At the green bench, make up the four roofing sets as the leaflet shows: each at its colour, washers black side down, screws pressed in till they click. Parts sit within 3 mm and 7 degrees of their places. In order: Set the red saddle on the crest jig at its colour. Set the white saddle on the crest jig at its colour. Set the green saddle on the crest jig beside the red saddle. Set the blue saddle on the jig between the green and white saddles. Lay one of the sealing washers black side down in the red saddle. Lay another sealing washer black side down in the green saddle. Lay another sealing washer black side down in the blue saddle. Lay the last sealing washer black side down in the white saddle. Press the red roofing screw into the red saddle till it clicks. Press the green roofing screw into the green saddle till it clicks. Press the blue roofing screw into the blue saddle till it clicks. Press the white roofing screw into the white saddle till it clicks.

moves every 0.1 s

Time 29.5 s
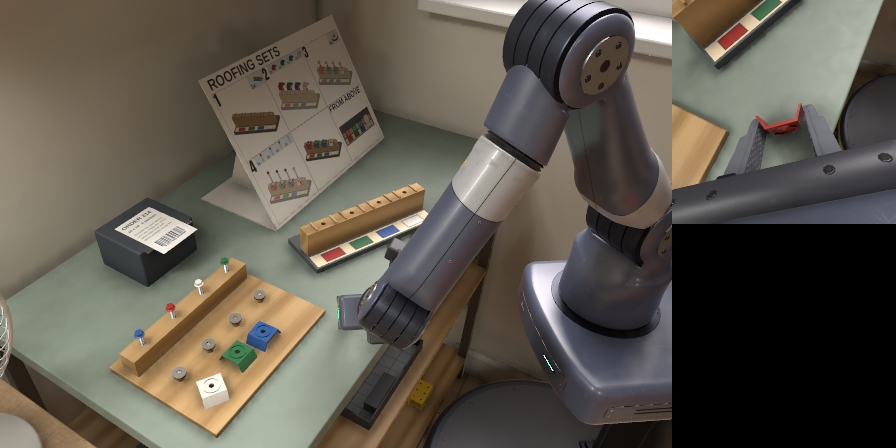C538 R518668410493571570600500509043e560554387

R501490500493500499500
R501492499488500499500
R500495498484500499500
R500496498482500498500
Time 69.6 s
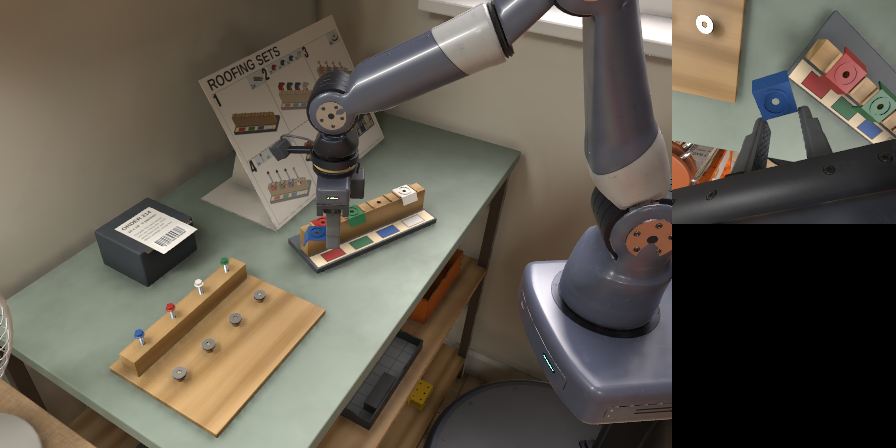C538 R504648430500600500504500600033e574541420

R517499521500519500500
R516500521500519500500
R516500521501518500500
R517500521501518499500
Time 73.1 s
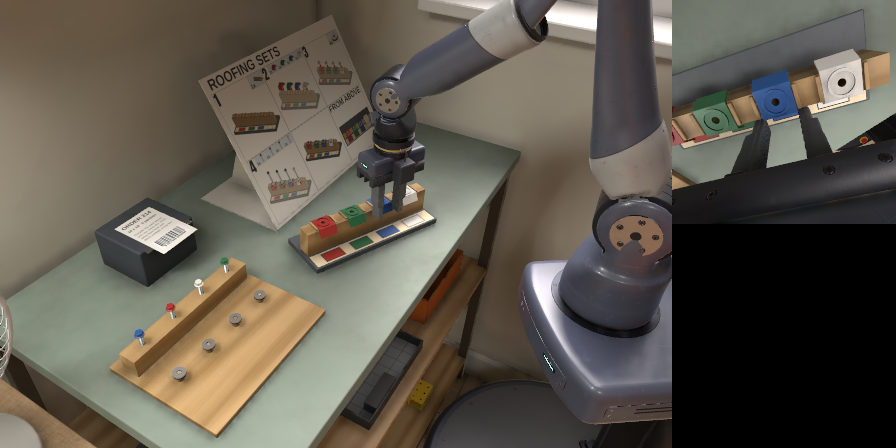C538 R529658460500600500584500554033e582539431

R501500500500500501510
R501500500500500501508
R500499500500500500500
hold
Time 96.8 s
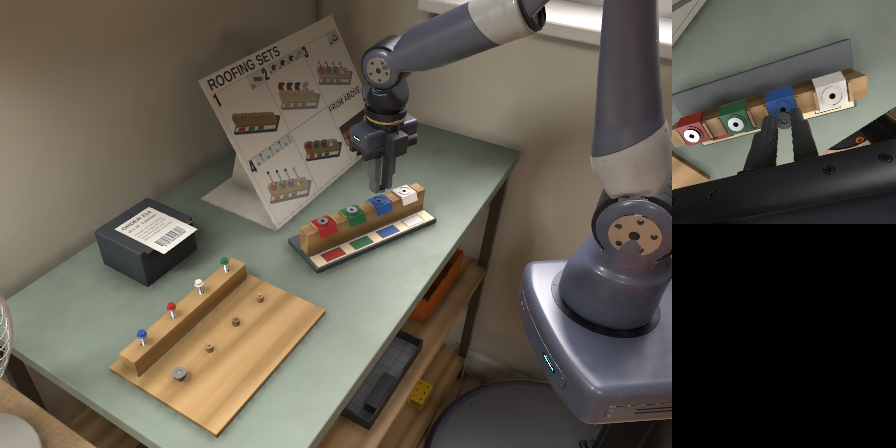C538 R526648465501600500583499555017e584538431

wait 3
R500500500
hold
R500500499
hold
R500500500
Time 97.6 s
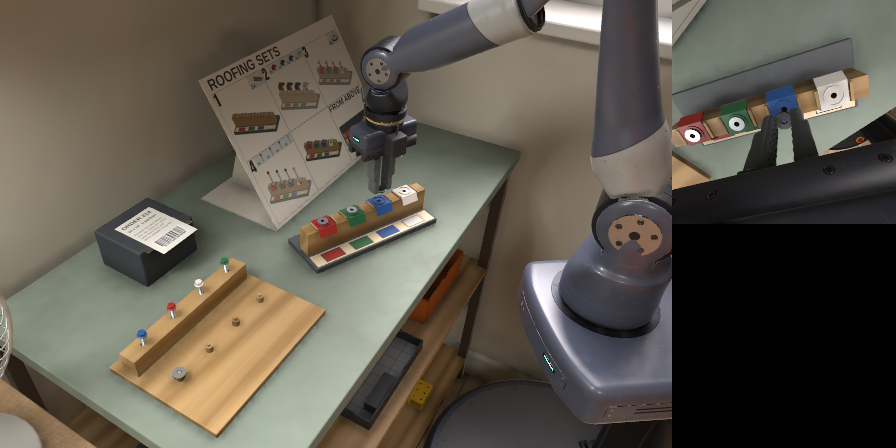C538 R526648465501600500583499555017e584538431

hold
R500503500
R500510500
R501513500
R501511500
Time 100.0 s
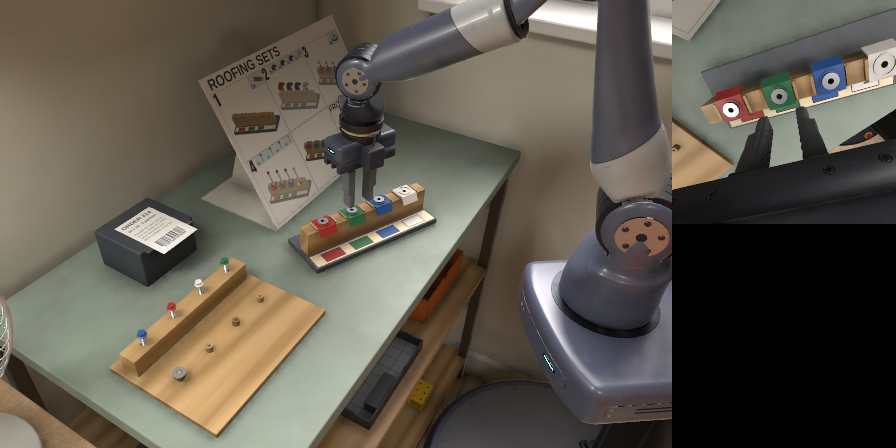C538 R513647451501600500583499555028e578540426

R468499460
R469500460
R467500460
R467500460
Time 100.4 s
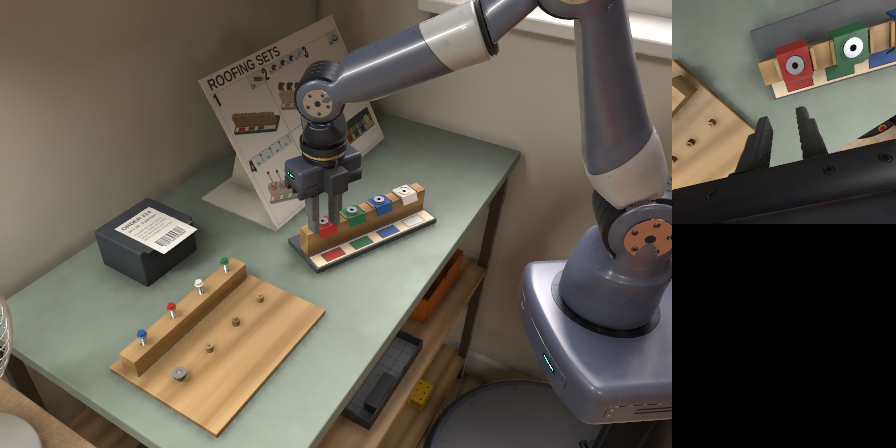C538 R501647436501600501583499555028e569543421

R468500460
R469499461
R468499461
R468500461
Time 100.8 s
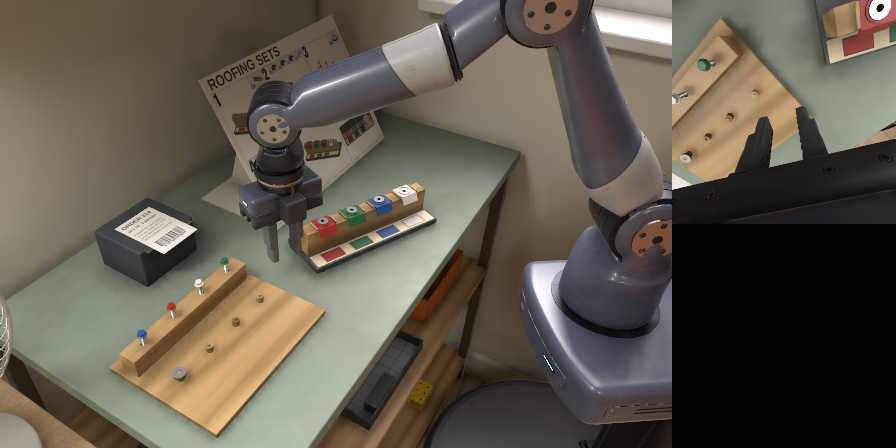C538 R484647416501600501584499555028e559550414

R468500461
R468499461
R468499460
R468499460
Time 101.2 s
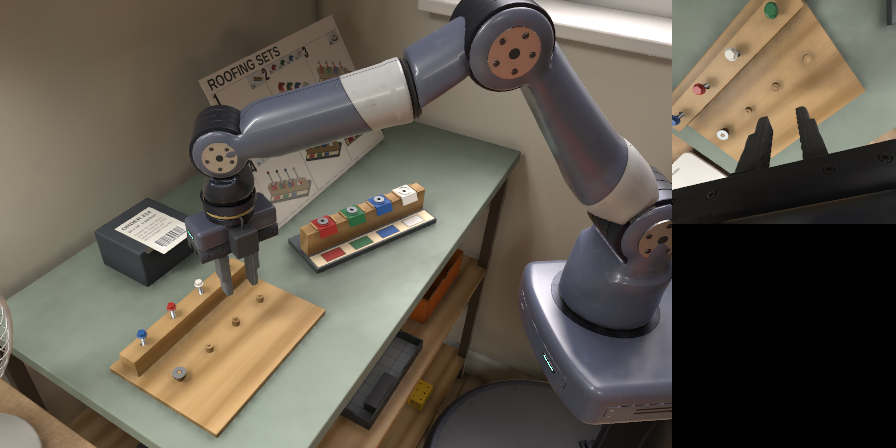C538 R469647398501600501584499555028e548560406

R469500461
R469503462
R472514466
R476524472
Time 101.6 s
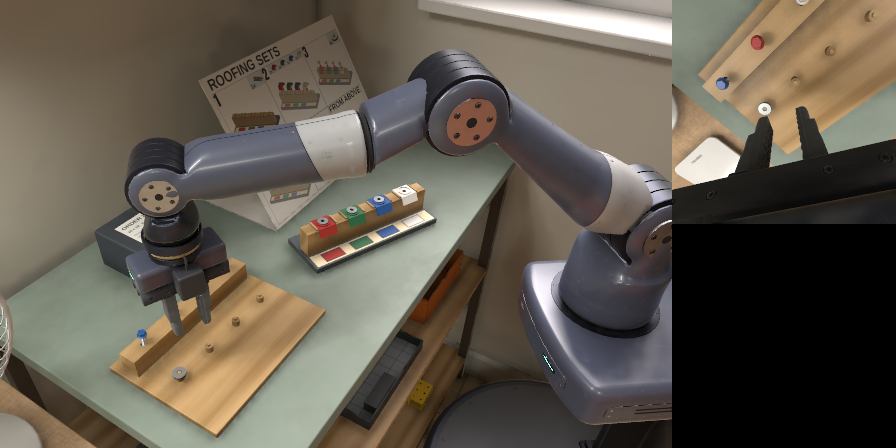C538 R455650382501600501584499555028e537576397

R486527483
R494525493
R499513499
R501504500
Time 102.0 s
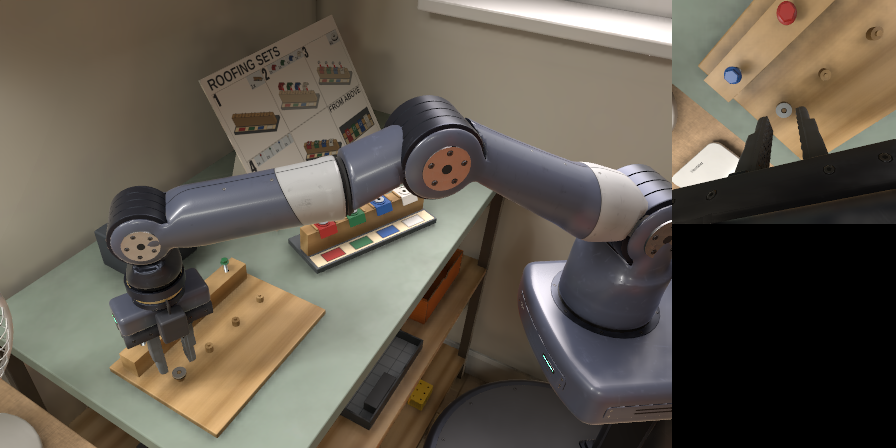C538 R451660377501600501584499555028e532586395

hold
hold
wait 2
R501498502
hold
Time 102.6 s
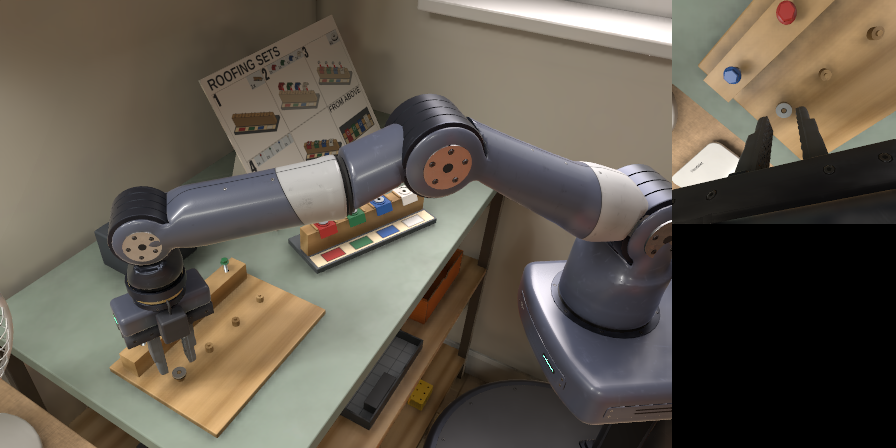C538 R451660377500600500584499555028e532585395

hold
R501499501
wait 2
R500505501
R500512501
R501513501
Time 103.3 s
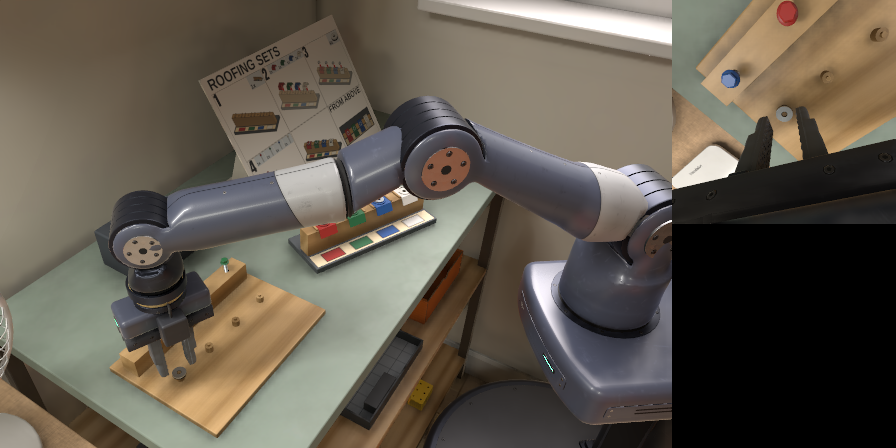C538 R451662377500600500584499555028e532586395

R501509501
R501505501
R501502500
hold
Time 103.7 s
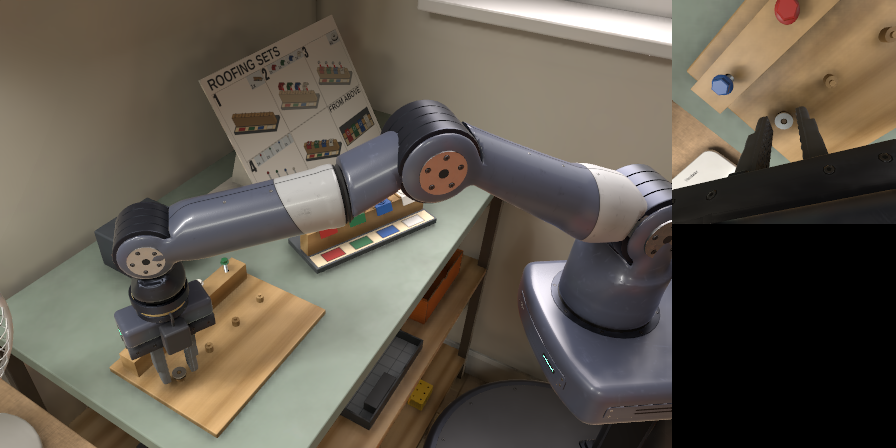C538 R451666377500600500584499555028e532587395

R501499501500500500488
R501499501
hold
hold
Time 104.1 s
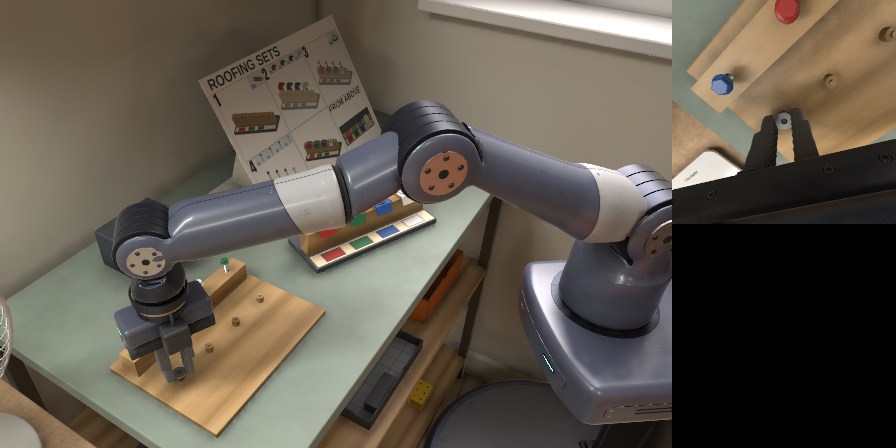C538 R451666377501600501584499555017e531587395

hold
hold
R503486503500500500496
R507472507
R515467517
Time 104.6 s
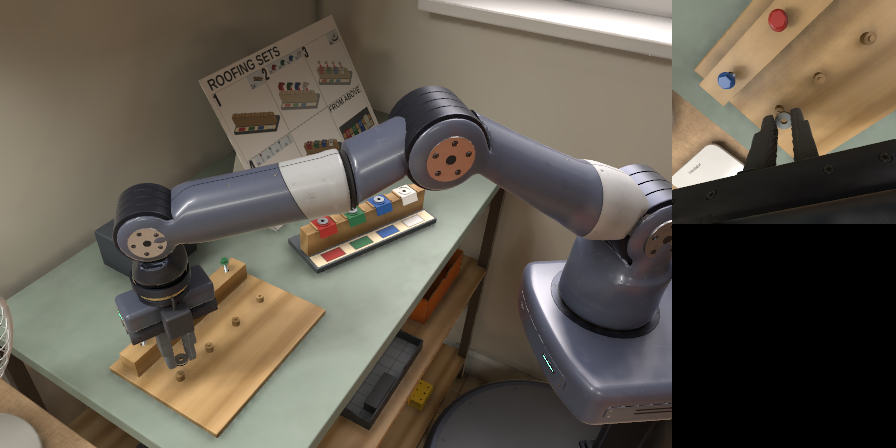C538 R453658379500600501584499555017e533583395

R524470527
R530475534
R533482536
R534487538
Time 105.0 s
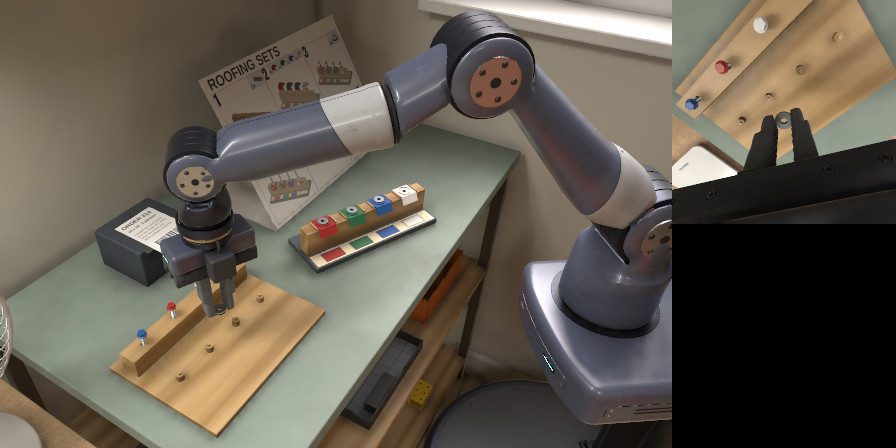C538 R466649394500600500584500555017e544564403

R534490539
R534492539
R534494538
R535496539
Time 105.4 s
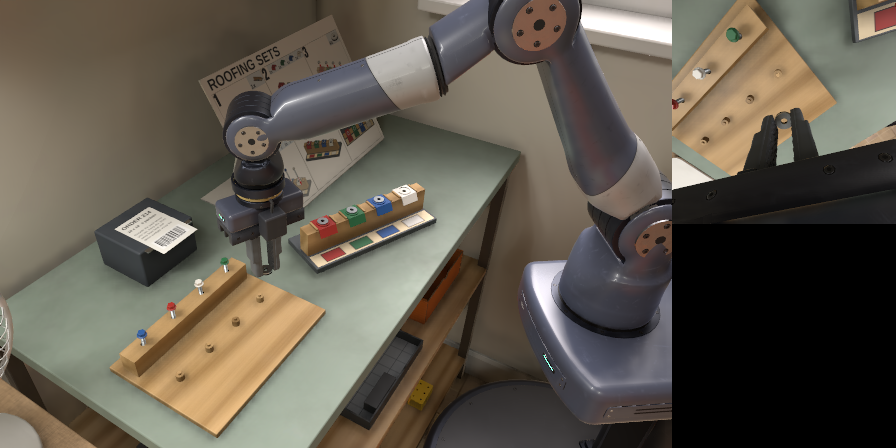C538 R481646411500600500583500555017e556552411

R535497539
R535498539
R535498540
R534499539500500500500
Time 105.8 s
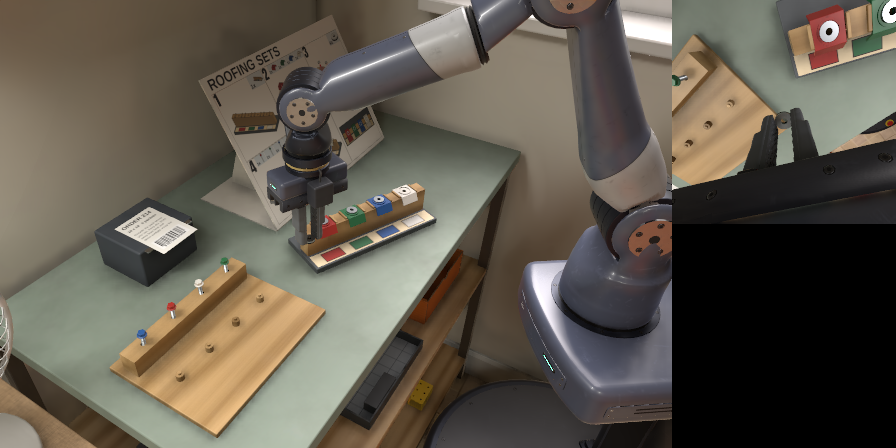C538 R497645428500600500583500555017e568544418

R534500539
R535500539
R535500539
R535500539
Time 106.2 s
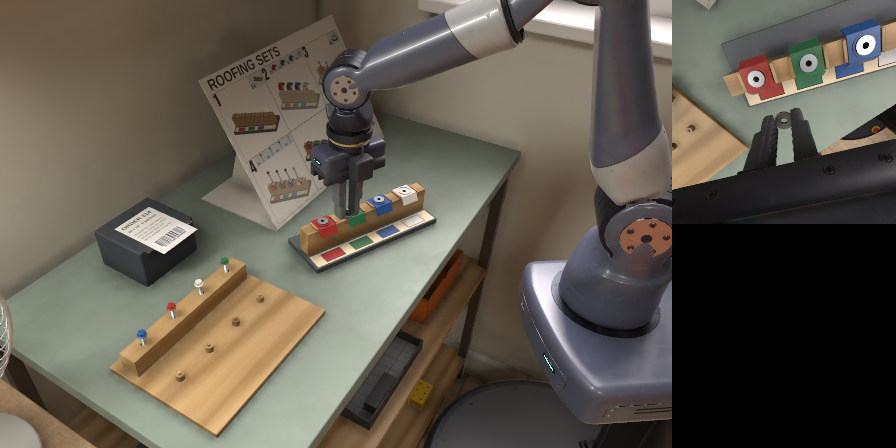C538 R512645445500600500583500555017e578540423

R535500539
R534500538
R533501538
R534502539501500500500
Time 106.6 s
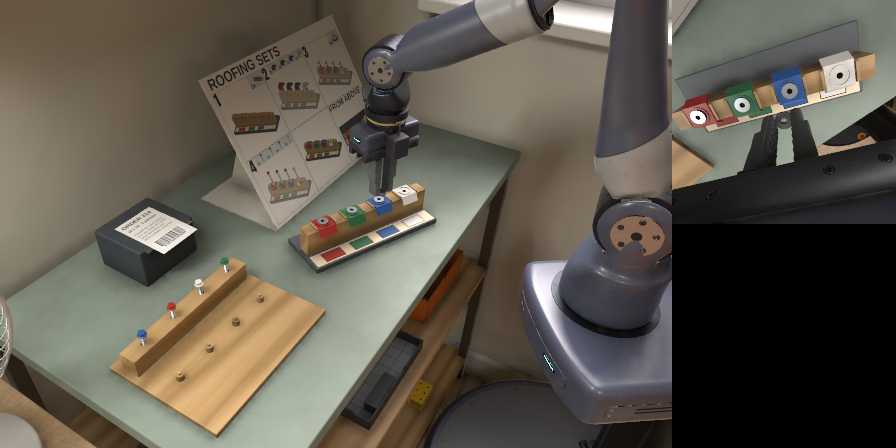C538 R527646462500600499583500555017e586537428

R532503537
R527505530
R519506522
R510503512
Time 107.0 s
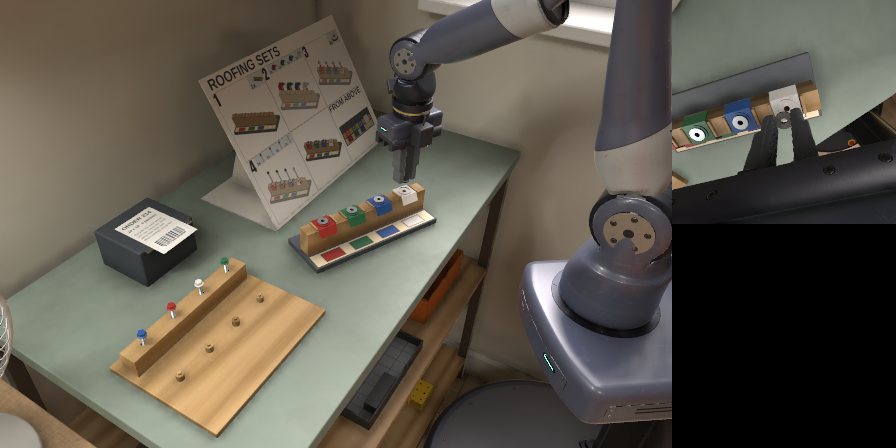C538 R538648473500600500583500555017e590537432

R504501503
hold
hold
R499499500
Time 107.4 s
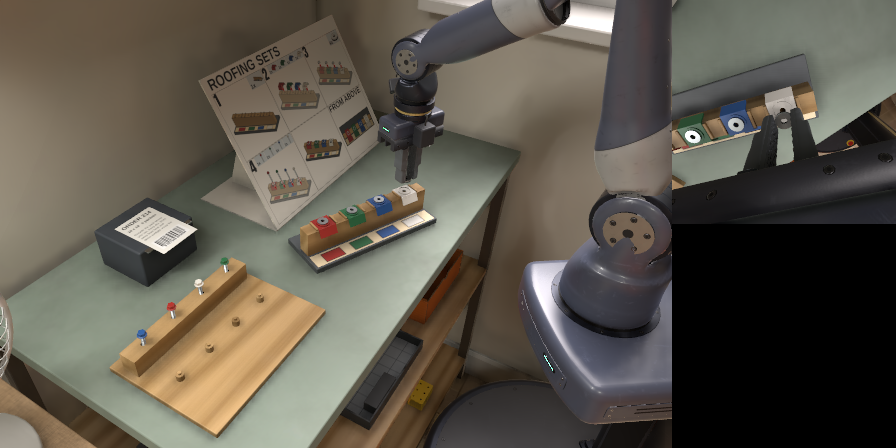C538 R538648474500600500583500555017e590537432

hold
R500504500
R501510500
R500513500
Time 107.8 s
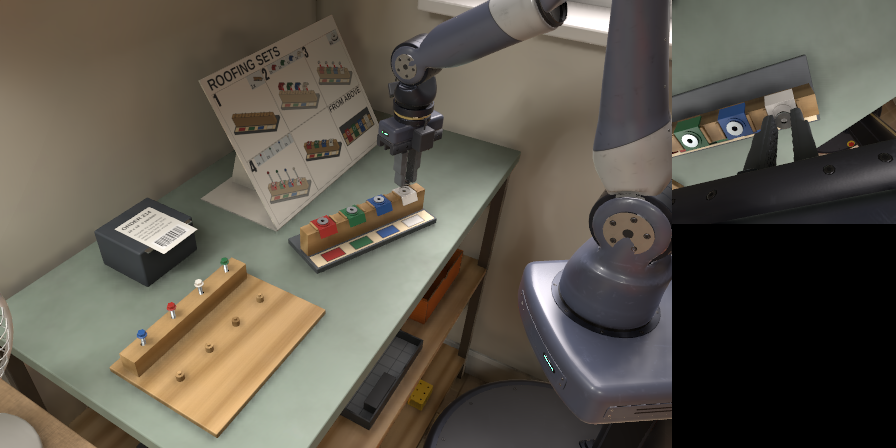C538 R538651474500600500583500555017e589537433

R500510499
R500506500
R501503500
R501502500
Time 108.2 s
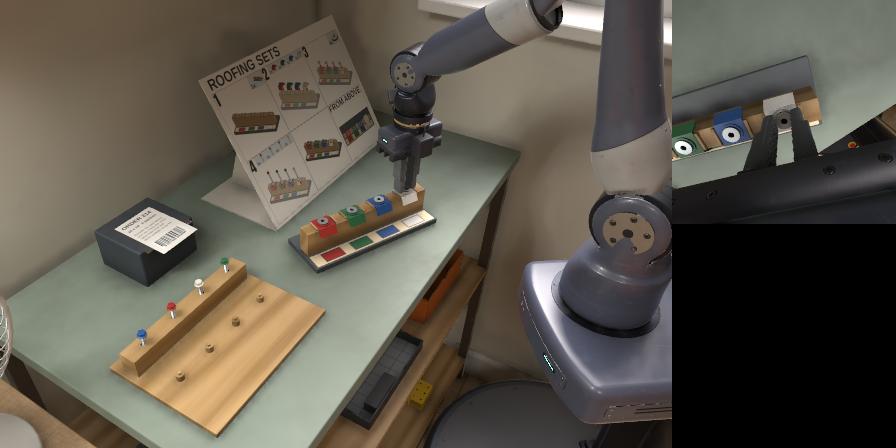C538 R538654474500600500583500555017e587538434

hold
R500500500
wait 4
R500501499
hold
R500501499
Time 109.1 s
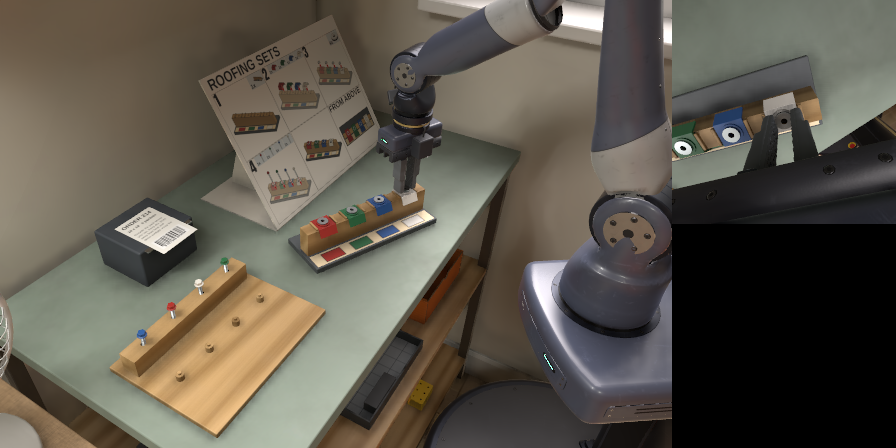C538 R538654473500600500583499555017e587538434

hold
R500501499
hold
R500501499
R500500499
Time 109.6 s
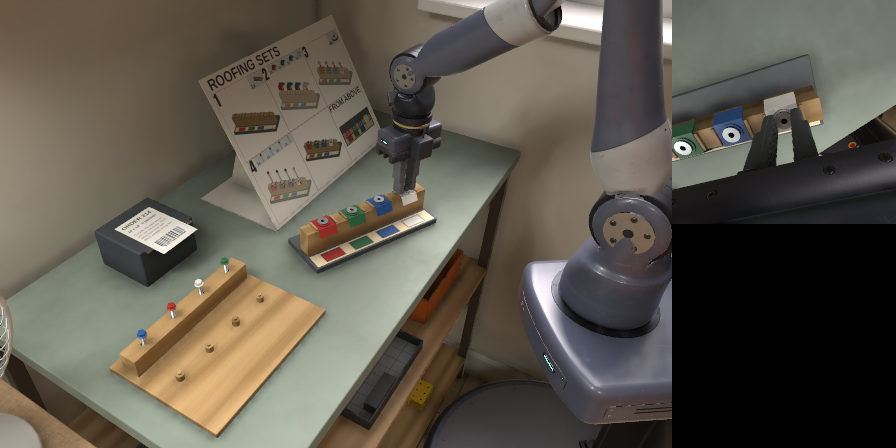C538 R538654473500600500583500555017e587538434

hold
hold
R500500500
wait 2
R500499500500500500510
R500499500500500500508
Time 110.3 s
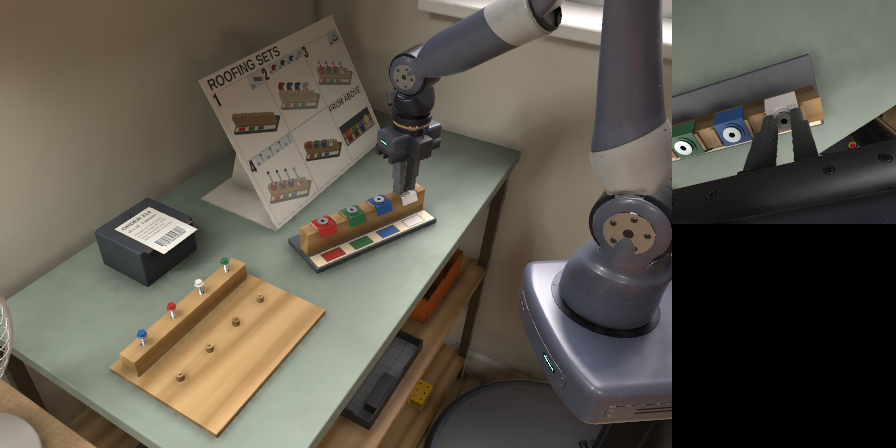C538 R538654473500600500583500555017e587538434

hold
hold
hold
hold
R493491494500499500500
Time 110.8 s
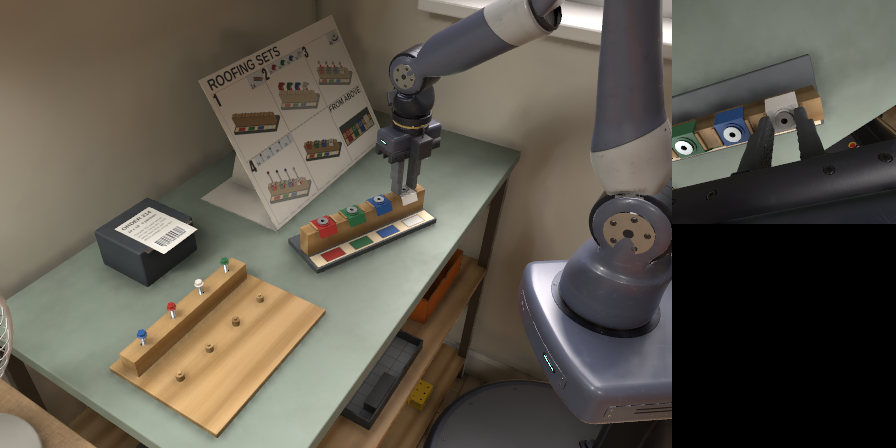C538 R537654473501600500583500555025e587538434

R484482486501497500500
R472483476501496501500
R463490469501495501495
R458494466501494501500
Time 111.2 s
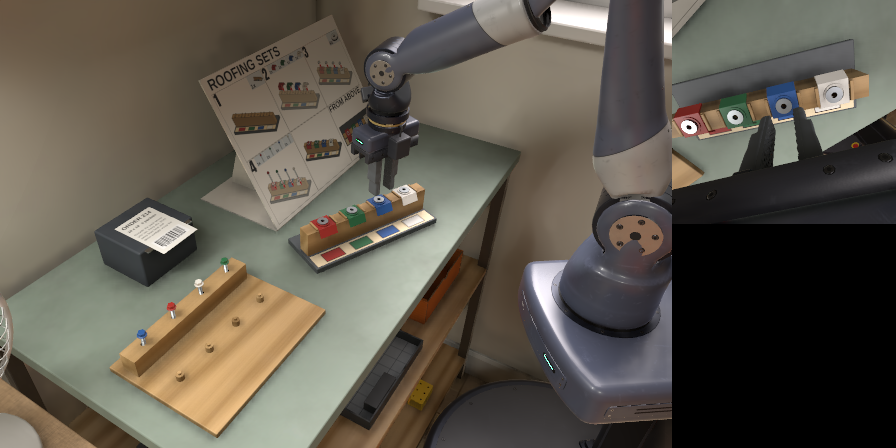C538 R524647462500600502579499561020e585538429

R458496466500494501500
R459499467500495501500
R458500466501495501500
R458499466501494501500
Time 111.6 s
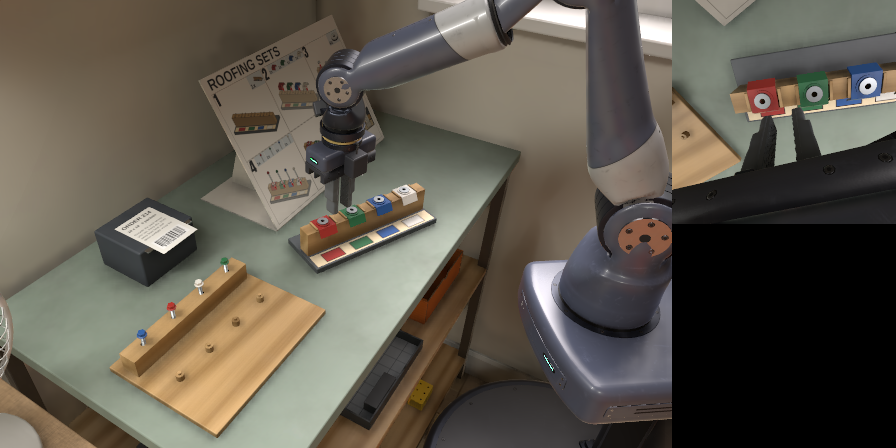C538 R505647447499600504574499567020e575541425

R459499466500494502500
R458500466500494502500
R459500467501495501500
R459500467501495501500
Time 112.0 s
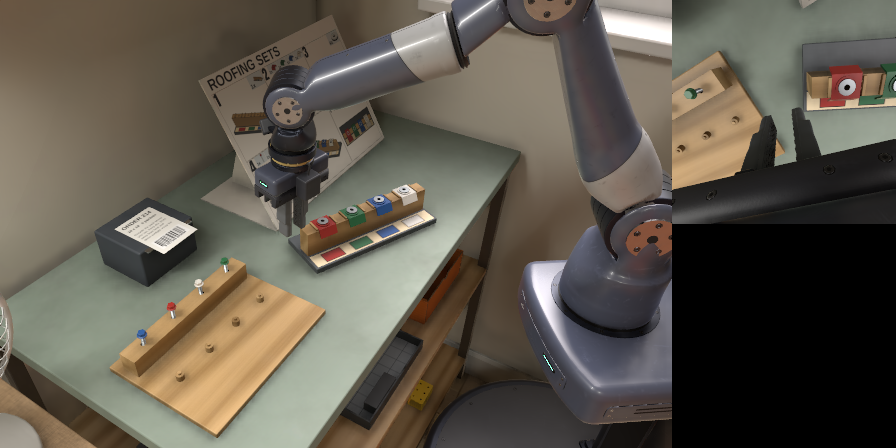C538 R486647432497600505568499573020e563547420

R459499467500494502500
R458499466500494502500
R458500466500494501500
R459500466501494501500
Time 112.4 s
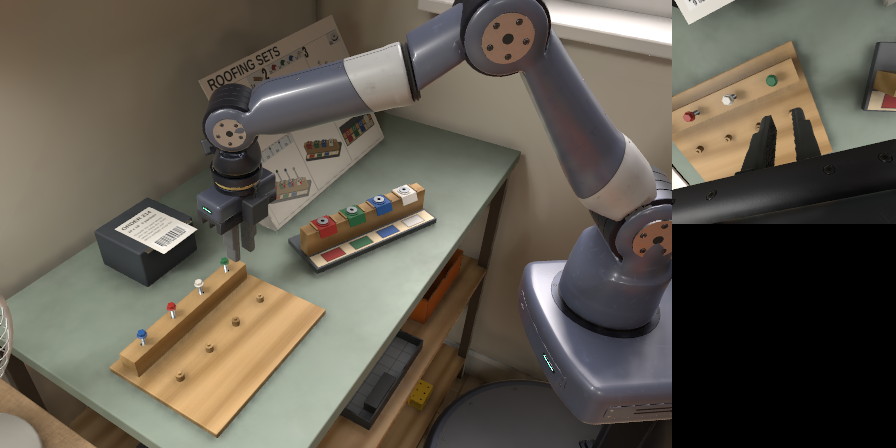C538 R469647419495600505562499578020e551557414

R459500466501495502500
R459501467500495502500
R460503469500494502500
R467505474500495502500
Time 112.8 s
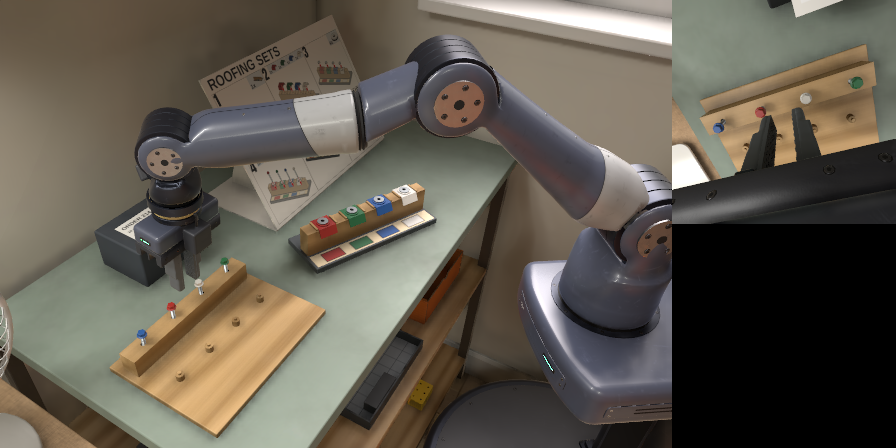C538 R448648403493600506554499584020e537573407

R476506480500497502500
R488503490
hold
R501499501
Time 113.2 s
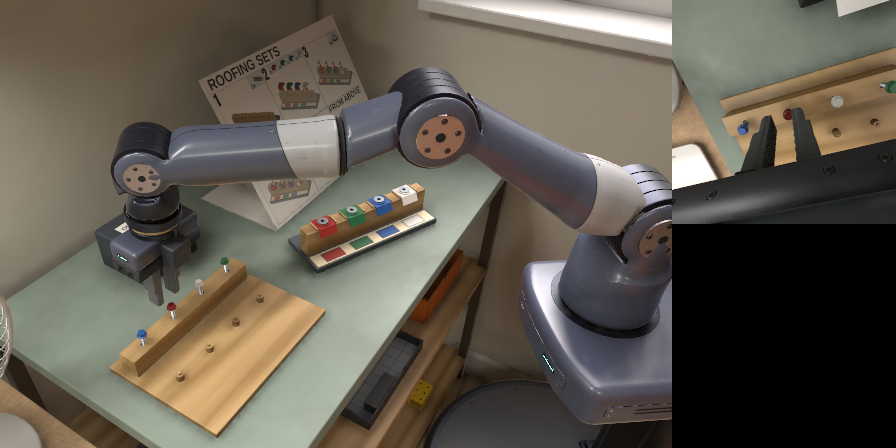C538 R444650399491599506553500585020e533581404

R501500501500500500500
hold
R500500501
R500505502
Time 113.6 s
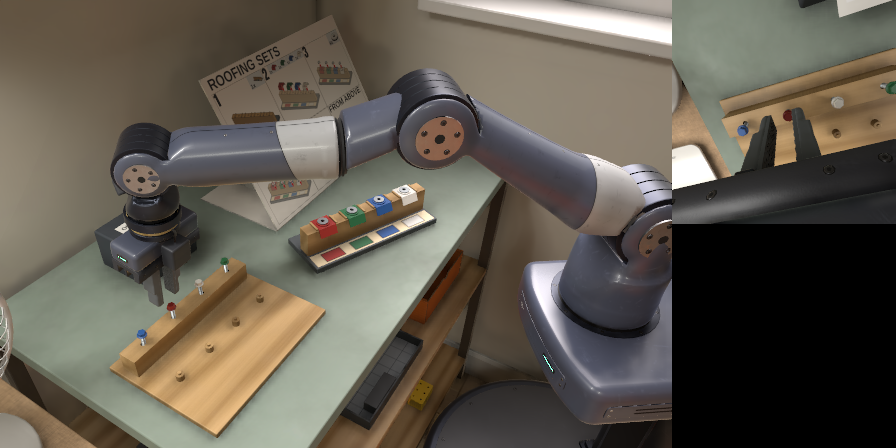C538 R444650399492599506553499585020e532582404

R501510503
R501511503
R500508501
R501505500
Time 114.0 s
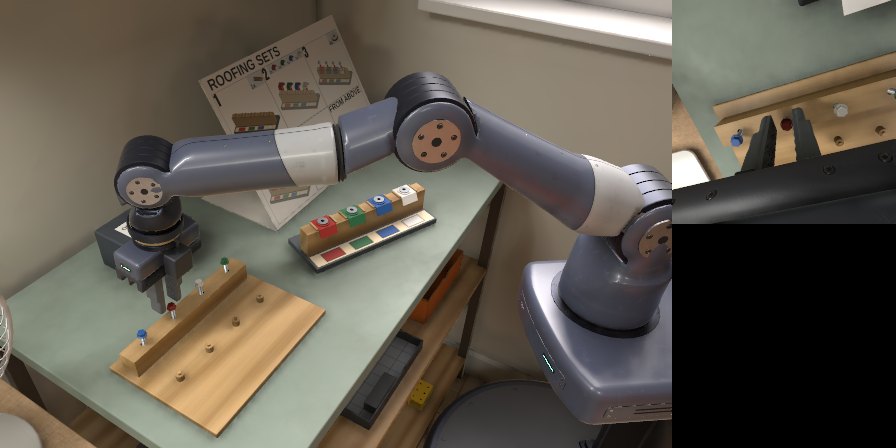C538 R443655400492599506553499585020e532583405

R501502500
hold
hold
R501499501500500500480
hold
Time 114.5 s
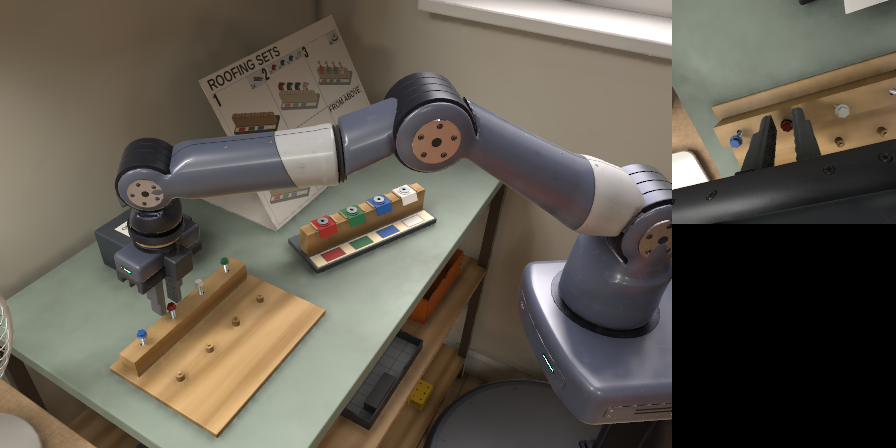C538 R444656400492599506553499585018e532583404

hold
hold
hold
hold
R501486501
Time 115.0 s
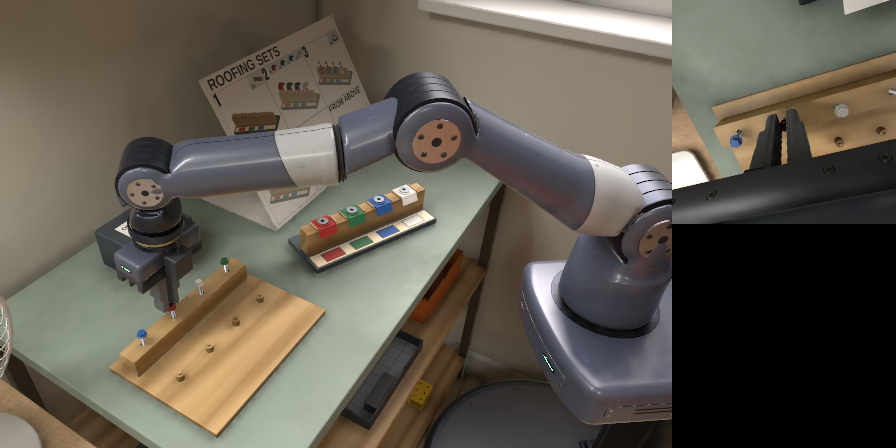C538 R444655400492599506553499585009e532583404

R502471501
R504458504500502500500
R509455508500505500500
R520465518500507500500
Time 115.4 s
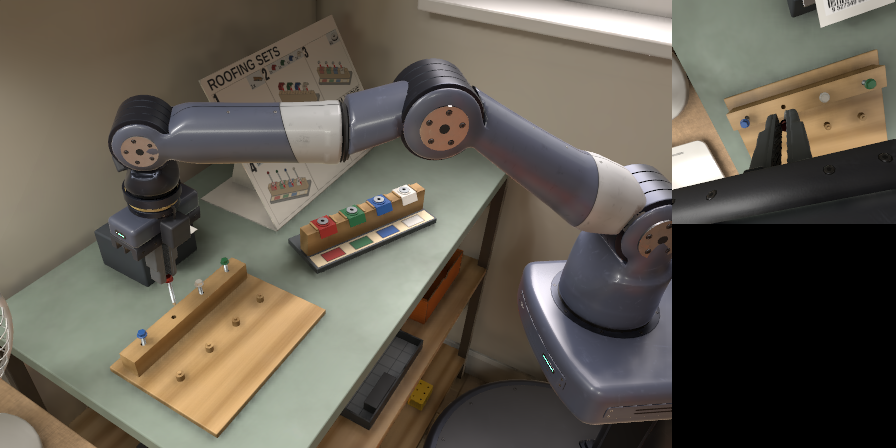C538 R445640401492599506556500583009e535578405

R532480528500508500500
R537491534500508500500
R538497535500508500500
R539499536500508499500
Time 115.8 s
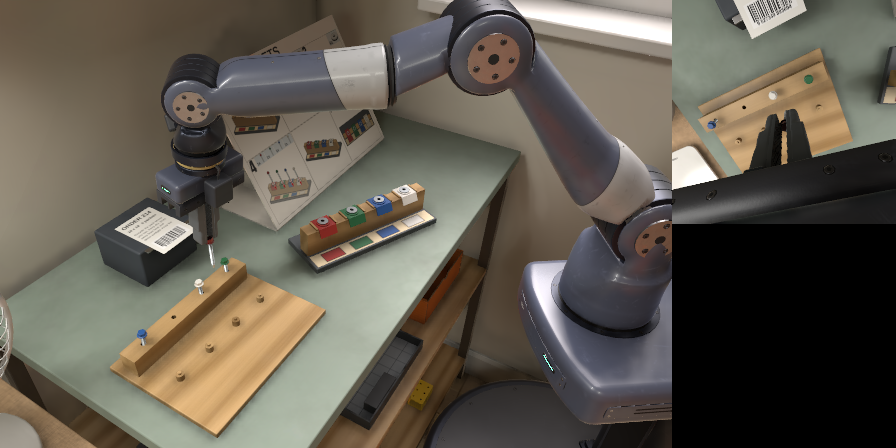C538 R460635415492599507566500575009e548559412

R539499536500508499500
R538499535500508500500
R539499535500507500500
R539499535500507500500
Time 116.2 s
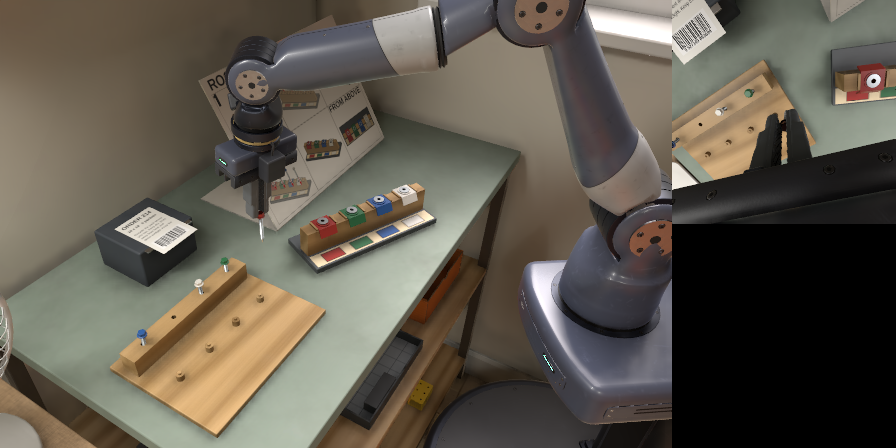C538 R477634430493599508574500567009e561548418

R538500535501508500500
R538500535501508499500
R537501533500507499500
R529505526500506500500
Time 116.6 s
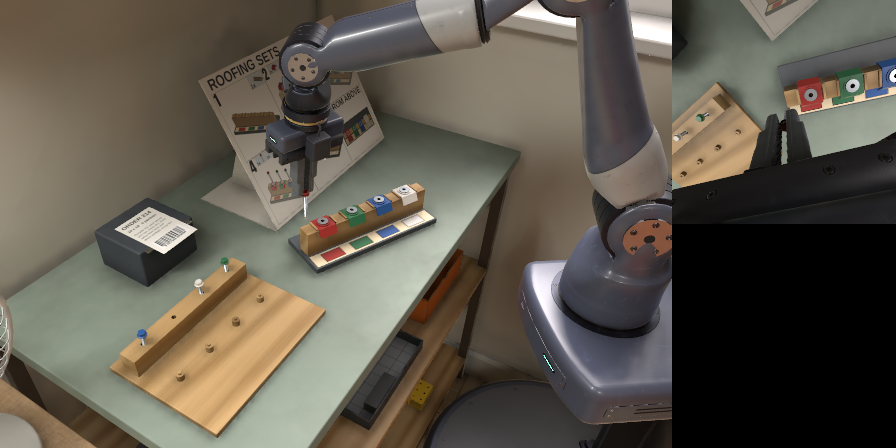C538 R494635445494599508581500558009e573542423

R520508518500504500500
R510506509
hold
hold
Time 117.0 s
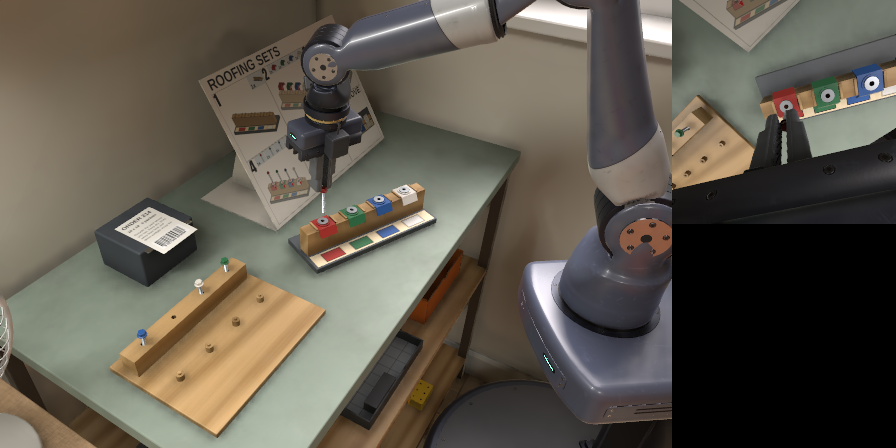C538 R499637450495599509583500555009e575541424

hold
R500504500502501501500
R500508500504501501500
R500509500503500501500
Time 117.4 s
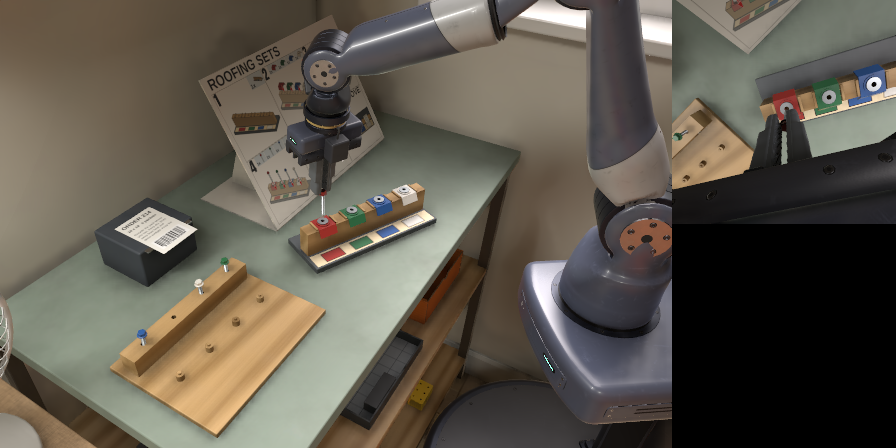C538 R499639450494599512584499555009e575541424

R500507501
R501508501
R501509500
R500506500
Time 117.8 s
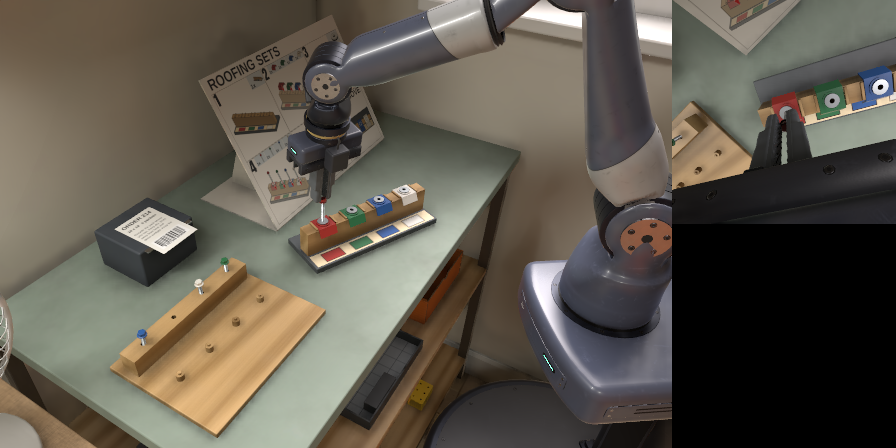C538 R499643450494599512584499555009e573542424

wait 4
R501499500
hold
hold
hold
R501508501
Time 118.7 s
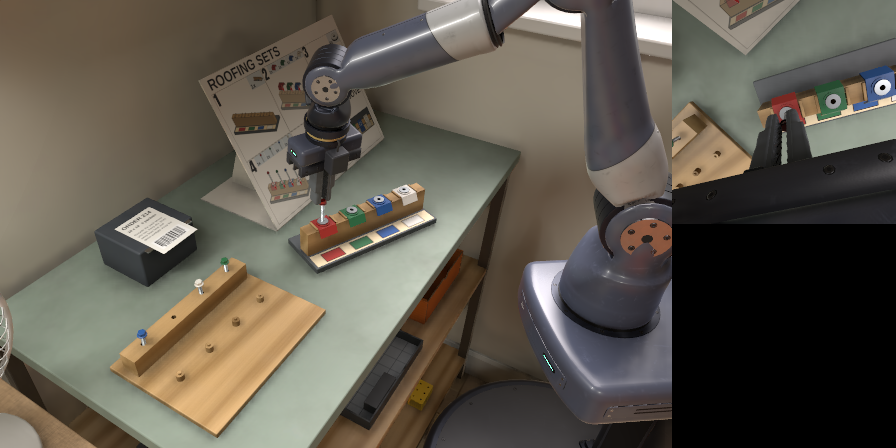C538 R499644450493599512584499555009e573542424

R501517501
R500520500
R500517500
R501515500
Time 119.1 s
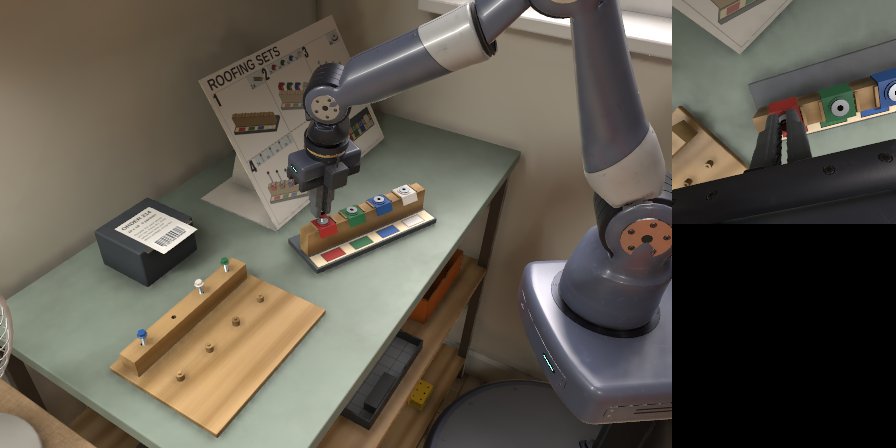C538 R499651450494599512584498555009e569544425

R501513501
R500513501
R500517501
R500517501
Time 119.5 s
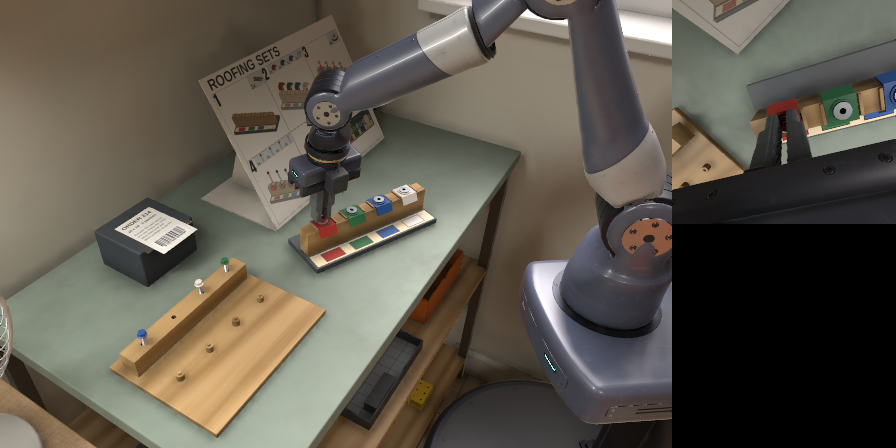C538 R499653450493599512583499555009e568544425

R500515501
R500507500
R500498500
R500497500
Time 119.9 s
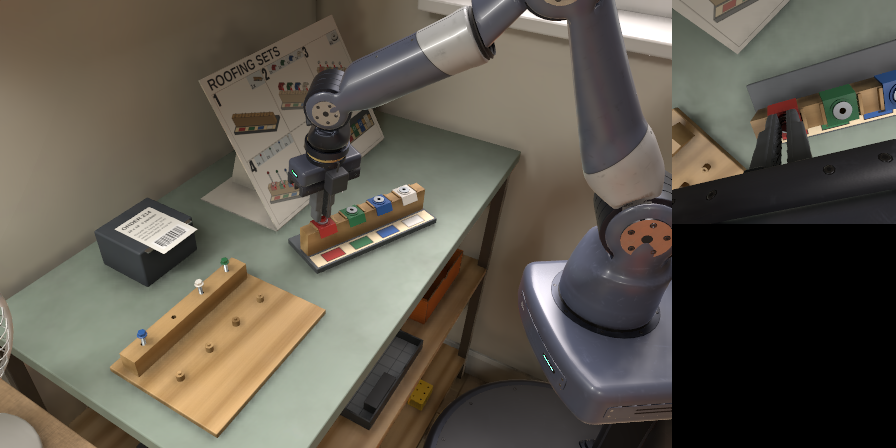C538 R499653450494599512584499555009e569544425

R501497500
hold
hold
hold
R500501500
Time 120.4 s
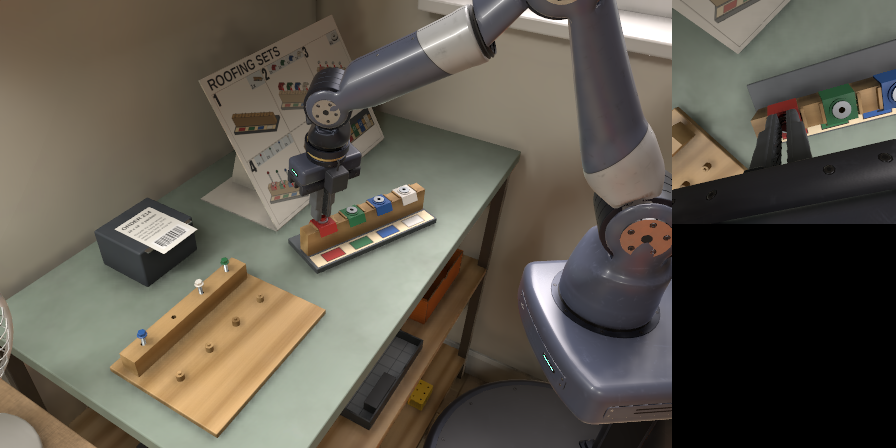C538 R499652450493599512584499555009e569544425

R500502500500500500510
hold
hold
hold
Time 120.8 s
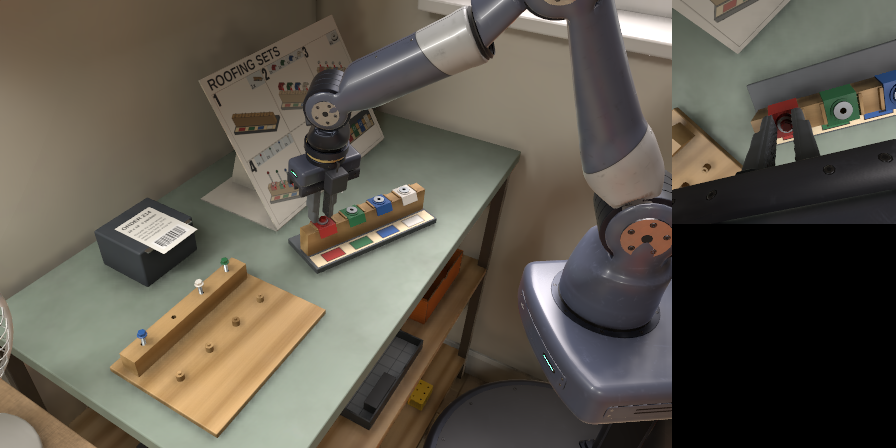C538 R499653450494599512584499555019e569544425

hold
hold
R499488499499498500500
R494478495498495499500
R482480486498492499500
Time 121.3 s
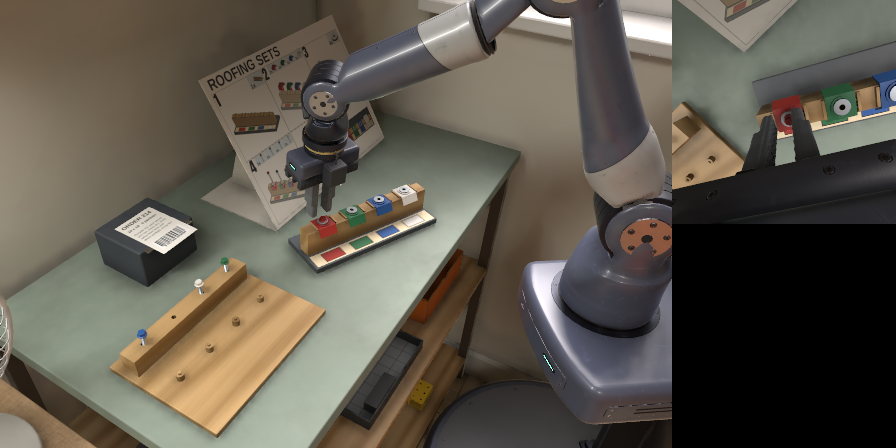C538 R498648449494599511582499558019e570543425

R469490477498490498500
R462496473497488498500
R461499473497488498500
R462500473497489498500
